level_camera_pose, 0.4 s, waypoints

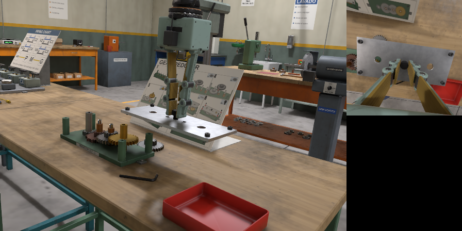R 22 190 852, -2 100 1, 75 2 -66, 25. Base. Camera 356, 2 24 97, 100 -7 0
R506547463498600501575502434025 B500500500

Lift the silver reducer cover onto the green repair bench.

R532549451500600500575500434000
